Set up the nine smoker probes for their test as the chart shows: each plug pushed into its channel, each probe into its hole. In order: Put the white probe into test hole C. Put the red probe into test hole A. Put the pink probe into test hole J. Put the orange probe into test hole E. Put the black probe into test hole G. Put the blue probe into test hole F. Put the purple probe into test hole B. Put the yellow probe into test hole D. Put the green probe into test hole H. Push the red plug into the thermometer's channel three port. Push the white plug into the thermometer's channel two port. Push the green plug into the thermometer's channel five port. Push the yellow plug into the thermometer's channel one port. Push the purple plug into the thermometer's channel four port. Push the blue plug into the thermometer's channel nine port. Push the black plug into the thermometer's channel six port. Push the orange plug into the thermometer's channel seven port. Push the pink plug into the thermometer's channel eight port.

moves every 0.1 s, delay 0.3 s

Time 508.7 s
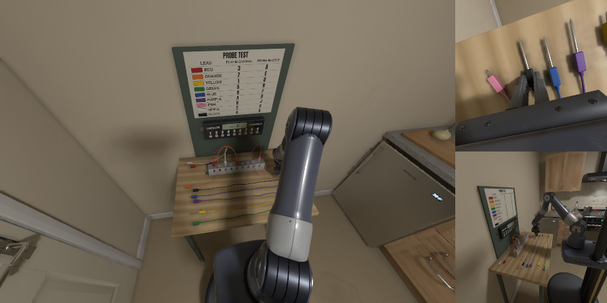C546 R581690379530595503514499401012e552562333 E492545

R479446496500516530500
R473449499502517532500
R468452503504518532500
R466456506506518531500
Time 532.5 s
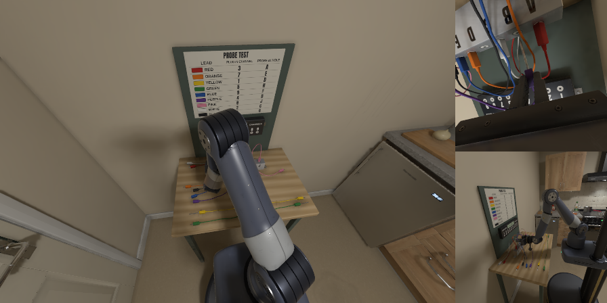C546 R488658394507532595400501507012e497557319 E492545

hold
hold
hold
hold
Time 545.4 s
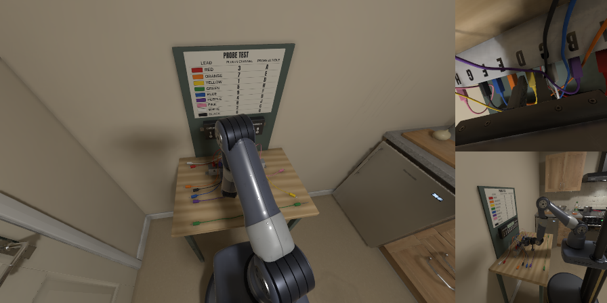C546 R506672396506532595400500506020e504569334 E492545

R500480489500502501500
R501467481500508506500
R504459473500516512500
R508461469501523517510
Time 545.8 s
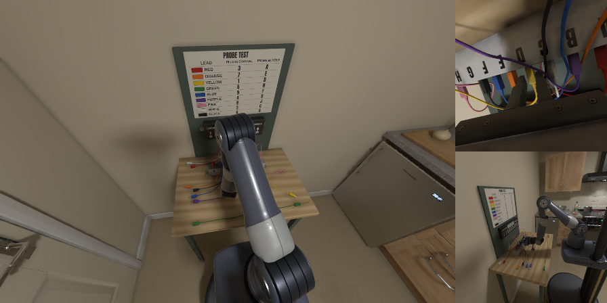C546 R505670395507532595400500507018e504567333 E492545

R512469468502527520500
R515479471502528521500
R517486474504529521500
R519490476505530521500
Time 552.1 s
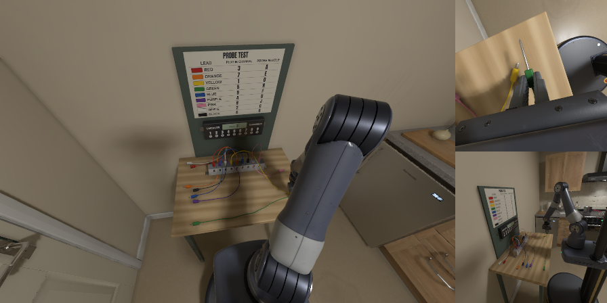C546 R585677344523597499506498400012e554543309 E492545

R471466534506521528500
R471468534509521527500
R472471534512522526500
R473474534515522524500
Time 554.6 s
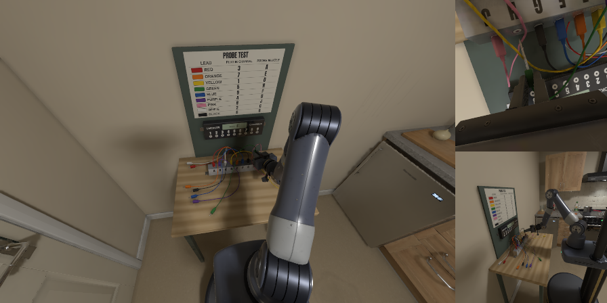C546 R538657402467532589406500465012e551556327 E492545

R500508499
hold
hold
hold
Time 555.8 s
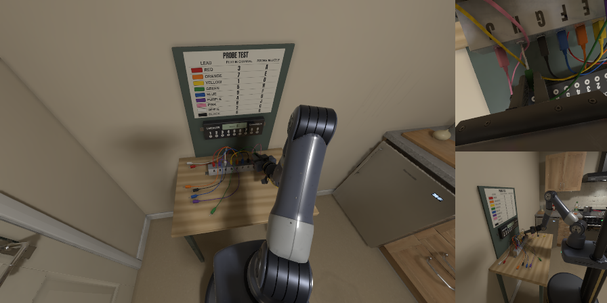C546 R538661401467532589406500465012e552559330 E492545

R500521499
R500519500
R500513499
R500509499
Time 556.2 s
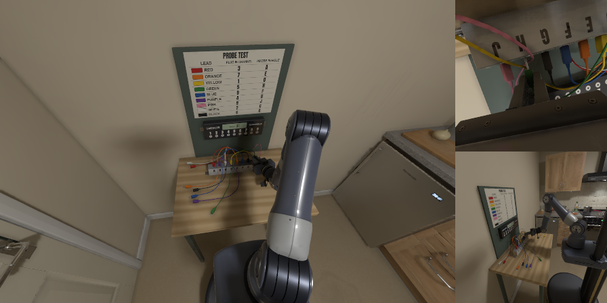C546 R538668401467530589406499465012e554567336 E492545

hold
hold
R500505500
R500502500
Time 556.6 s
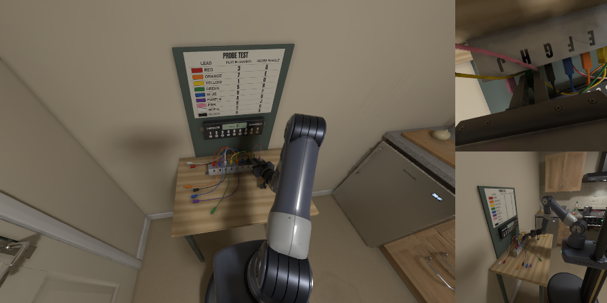C546 R538672401467529590406500465012e555570339 E492545

R500501500
hold
R500501499
hold
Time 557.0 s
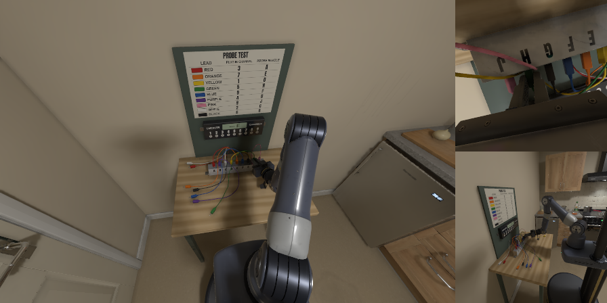C546 R538672401467531589406499465012e554570338 E492545

R500500499
R500494499
R500487499
R500479499
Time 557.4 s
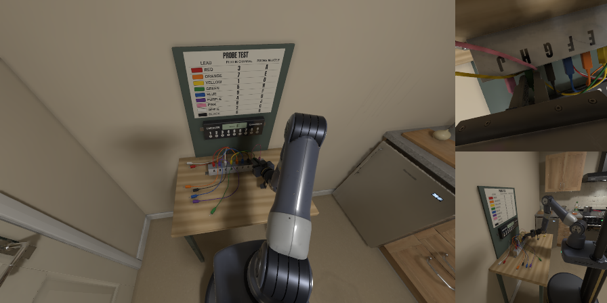C546 R538672401467531589406500465012e554569338 E492545

R500471499
R500470500
R501475502
R504488510
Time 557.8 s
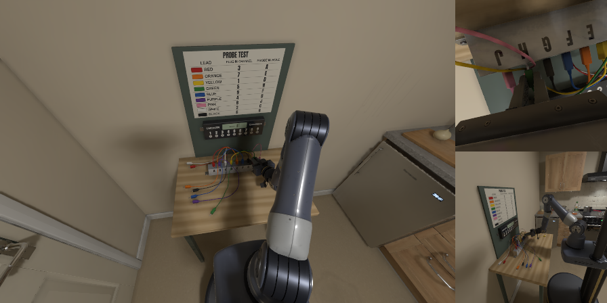C546 R538669401467533589406499465012e553565335 E492545

R506495517
R506501515
R504500509
R500498497
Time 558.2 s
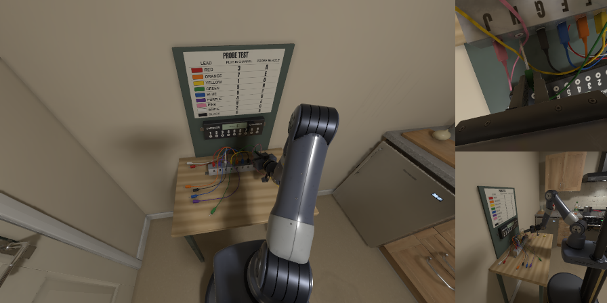C546 R538658404467532589406499465012e552558329 E492545

R496496486
R494496482
R495497484
R497498491
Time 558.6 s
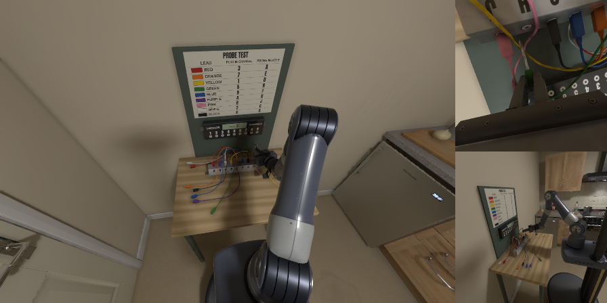C546 R540659407467532589406499465012e552559330 E492545

hold
hold
hold
R500501499
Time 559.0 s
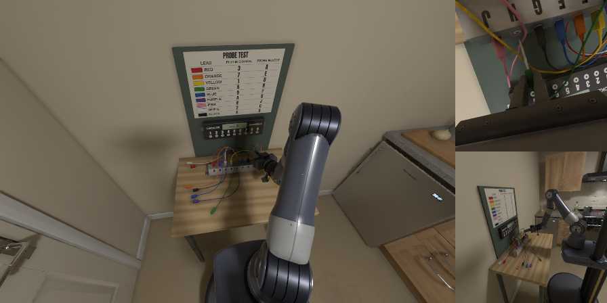C546 R538657401467532589406499466012e551556328 E492545

R501503499
R501507500
R500510500
R500507499
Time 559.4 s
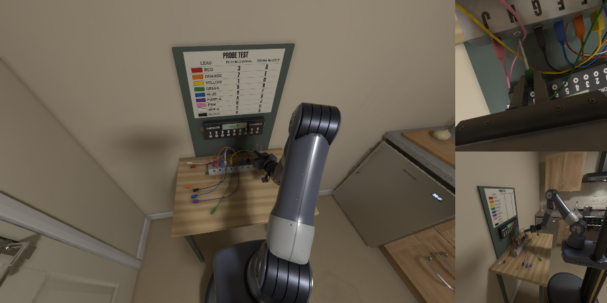C546 R538658401467532589406499465012e551557328 E492545

R500502499500500499500
hold
hold
R500509499
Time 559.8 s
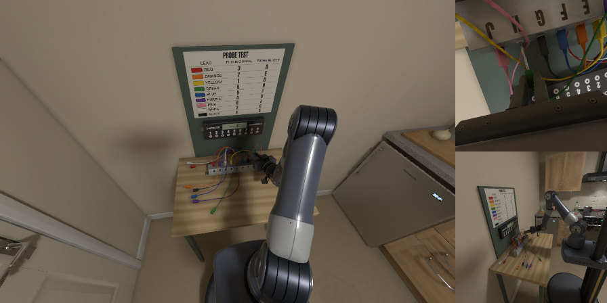C546 R538661401467532589406499465012e552559330 E492545

R500519499
R501523499
R501522499
R500521499
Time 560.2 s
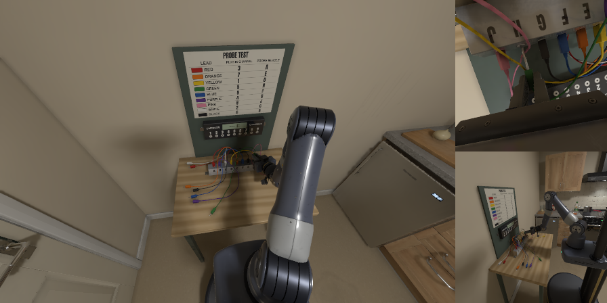C546 R538664401467532589406500465012e552560331 E492545

R500519499
R500513499
R500510499
hold
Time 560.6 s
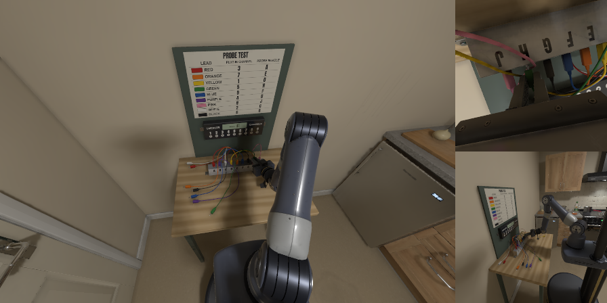C546 R538671401467530589406500465012e554568337 E492545

hold
R500503499
R500500499
hold
R500499499
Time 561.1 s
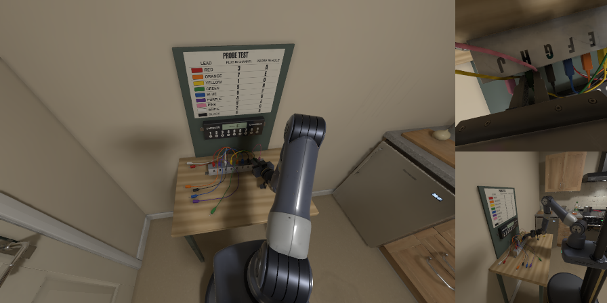C546 R538672401467530589406500465012e554570339 E492545

hold
hold
R501499499499500500510
R501499499499500500506
hold
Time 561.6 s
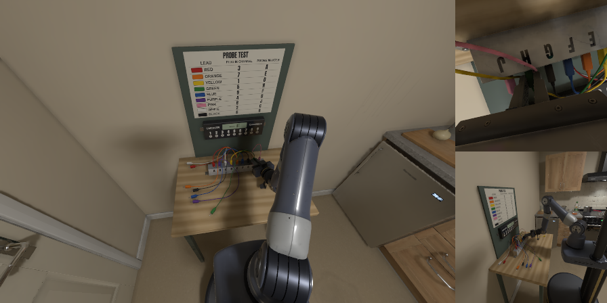C546 R538672401467531589406500465012e554569338 E492545

R500500499
R501493496
R503480490501498499500
R502464484503493495500
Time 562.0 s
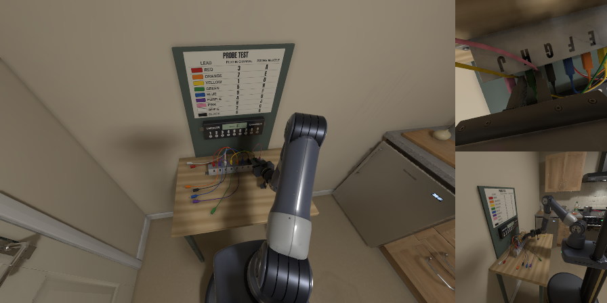C546 R538672401467532589406500465018e554569338 E492545

R497453481506486490500
R489452482509479486510
R483460485511474483500
R479469488513472482500
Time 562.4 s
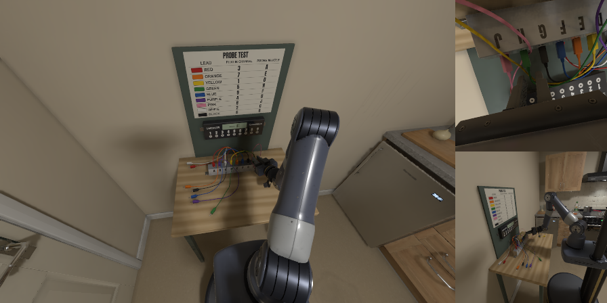C546 R538661396462531587409506459018e555562331 E492545

R477476490514472482500
R475482491515472482500
R474485492516472482500
R473487494517472483500
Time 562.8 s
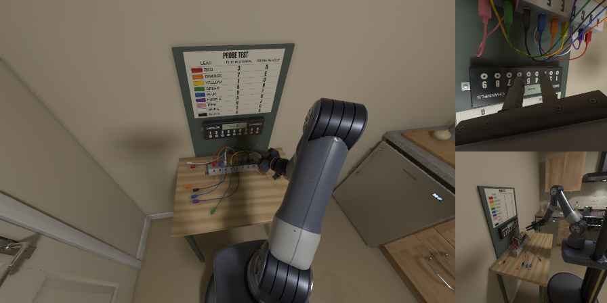C546 R531645391439529573436535432028e555549318 E492545

R472489495518472484500
R471491495518473485500
R471493495518473486500
R471494496519473486500
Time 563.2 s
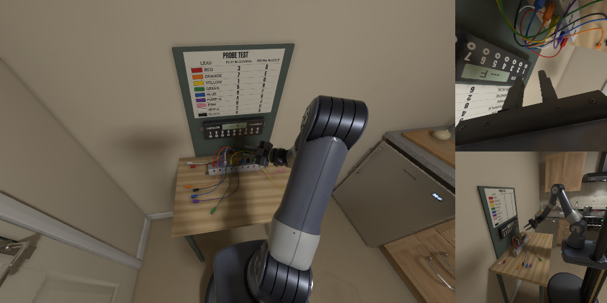C546 R521639388422532554474562426028e552547316 E492545

R470496497519473486500
R469497497520473487500
R470498498520473488500
R470499499520473489500
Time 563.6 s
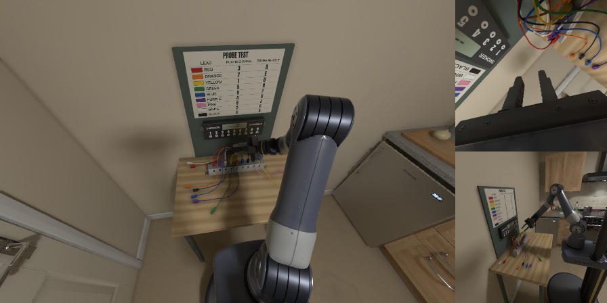C546 R506636386412540526523583449028e546547317 E492545

R469500499520473489500
R468501500520473489500
R468502501520472489500
R469504502520472490500
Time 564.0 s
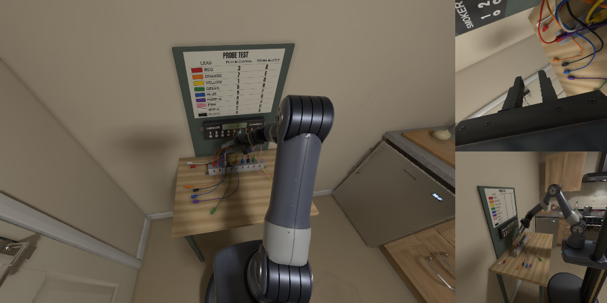C546 R493636386415552504551585491028e539548320 E492545

R469505502520472490500
R469507503519472490500
R469508504519472491500
R469511506519472491500
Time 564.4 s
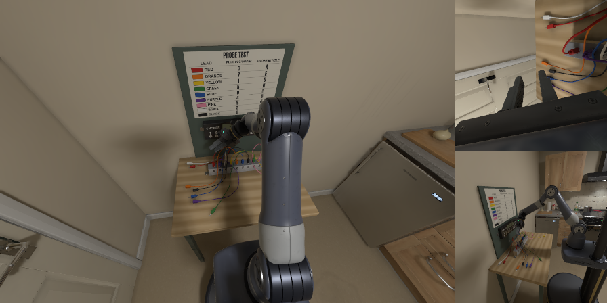C546 R479637387426566488557572540028e530550323 E492545

R469513507519472491500
R470516508519471490500
R471520510519471490500
R472526512518471490500
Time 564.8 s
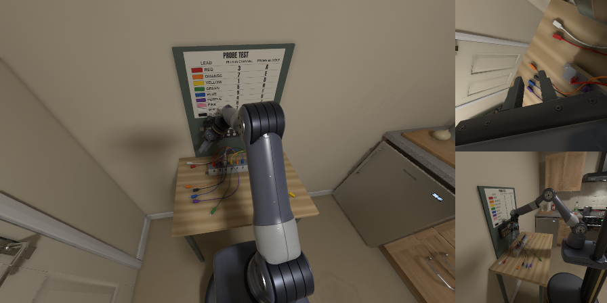C546 R466641389441579481543550575028e519555327 E492545

R474533515518471489500
R477542517517473490500
R483549518514478491500
R491551515510484493500
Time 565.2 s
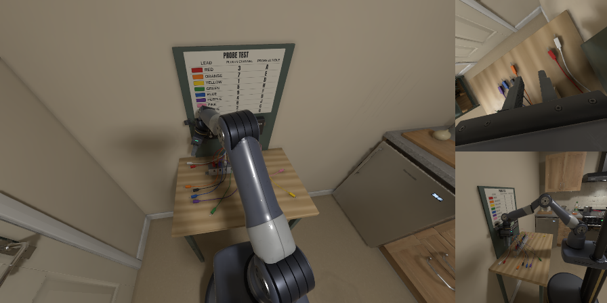C546 R452652394466592484503518598028e506564331 E492545

R497549510506491496500
R501534505503497499500
R502516501
hold
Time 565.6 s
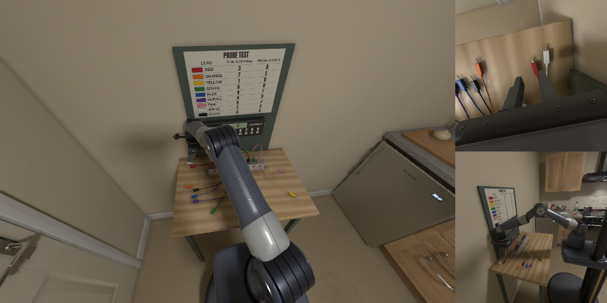C546 R445674401481598493474502596028e495579336 E492545

hold
hold
hold
hold
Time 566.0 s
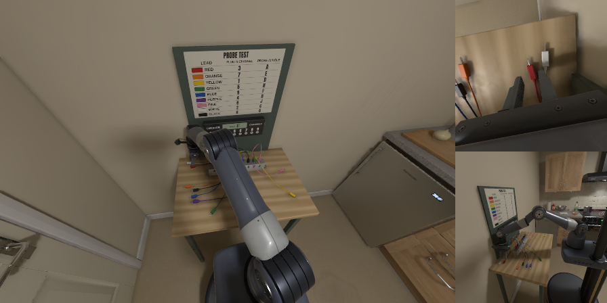C546 R445681402482598494473501596028e493584338 E492545

R502498499
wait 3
R501511498500500500492
R500522498
R500523498
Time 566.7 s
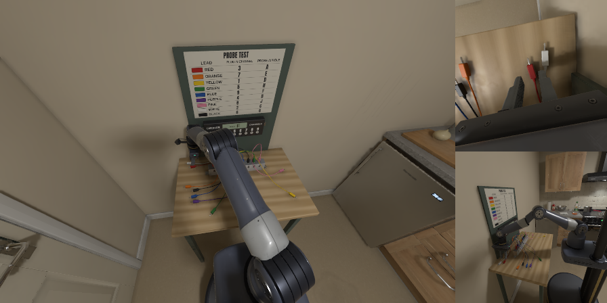C546 R446680402481598494473501596028e493584338 E492545

R501518499
R501511499
R501504499500500500480
R501500499
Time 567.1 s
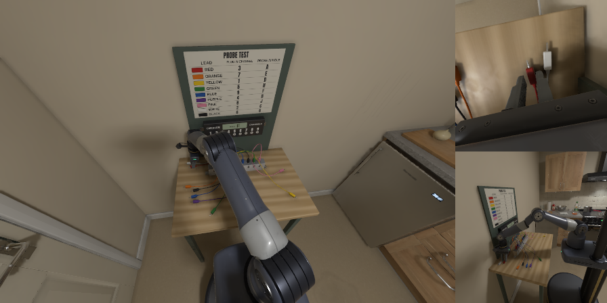C546 R445688401482598494473501596020e492588340 E492545

hold
hold
hold
hold
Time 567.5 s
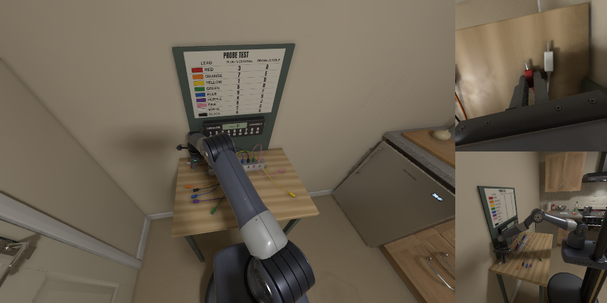C546 R445691401482598494473501596012e492590340 E492545

R501483499501504500500
R502465499501508500500
R506449498502517500500
R511443498502527500500
R517443498502532500500
R523449498502534500500
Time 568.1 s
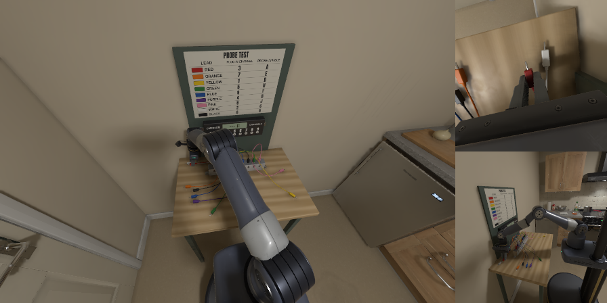C546 R446684401481598496479500598012e493584338 E492545

R529454498501536501500
R534460498500536501500
R540466499500536501500
R544470499500536502500
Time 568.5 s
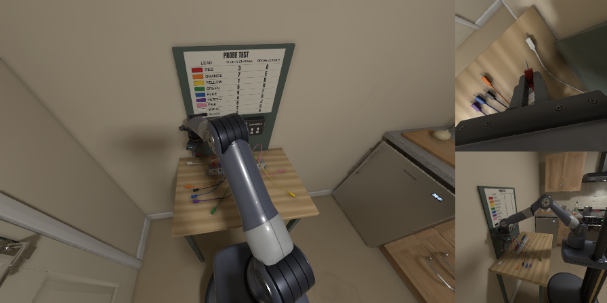C546 R454658401483598510530496595012e499565329 E492545

R549475500499536502500
R552481502498535501500
R553490507498535501500
R548498513498533501500
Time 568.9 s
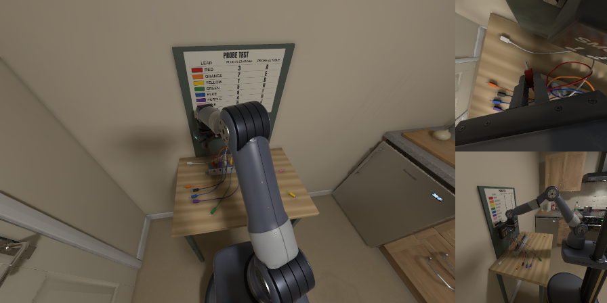C546 R471644401488598518576498566012e509552320 E492545

R531505520498523500500
R514508523499512499500
R504506515
hold
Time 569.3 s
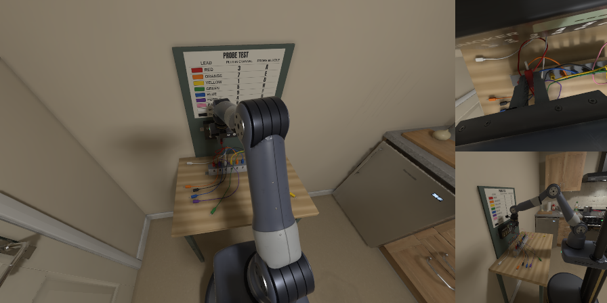C546 R492641406495598518598501521012e517549319 E492545

hold
hold
hold
hold
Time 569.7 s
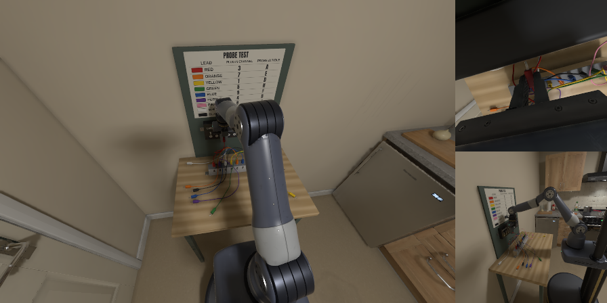C546 R494643411497598518599500515012e517553324 E492545

R500499500500500501500
R499498502
R499498505
R499499508
R499500509502500500500
R500499509503500501500
